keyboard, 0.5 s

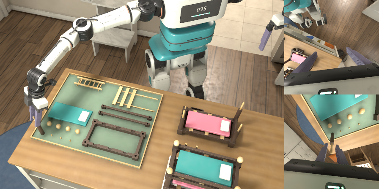R -493 1110 688, -26 94 -23, 65 0 -76, 34. L 614 901 976, 0 100 0, 95 0 31, 128. Base. Camera 1235, 0 80 60, 100 0 0

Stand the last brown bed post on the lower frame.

R> f40
